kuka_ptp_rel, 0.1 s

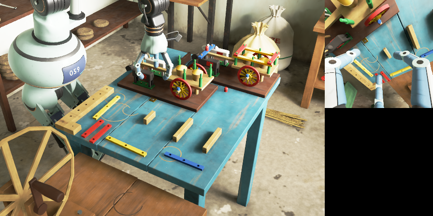R joints 10 26 91 2 55 54, 504 -90 167, -1 0 -100, 43 -91 0, 84, tips 0 -57 147, 39 23 146, -41 24 146. Torso joints 224. Base. Camera 1123 -1082 849, -41 70 -58, 86 51 -1

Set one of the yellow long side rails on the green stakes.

PTP_REL {A1 2.00, A2 0.74, A3 -1.25, A4 0.78, A5 0.48, A6 -0.24}
GRIP(63.9)
SET_thumb({thumb_x 0.0, thumb_y 2.7, thumb_z 0.0})
SET_index({index_x -3.9, index_y -2.5, index_z -4.2})
SET_middle({middle_x 4.0, middle_y -2.3, middle_z -4.9})
